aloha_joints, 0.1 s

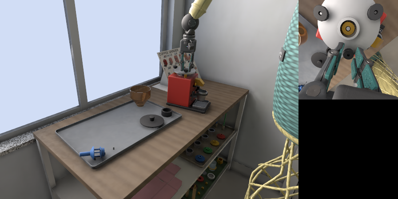R joints 148 35 -8 123 -57 -28 108, 563 -439 1031, 0 0 -100, -99 -15 0, 29. Torso joints 788. Base. Camera 301 628 1327, 38 -83 -42, -91 -42 1
[2.578, 0.602, -0.143, 2.148, -0.999, -0.493, 1.885, 0.26, 0.788, 0.000, 0.000, 0.000]

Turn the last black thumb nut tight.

[2.591, 0.669, -0.107, 2.146, -1.087, -0.558, 1.627, 0.31, 0.788, 0.000, 0.000, 0.000]
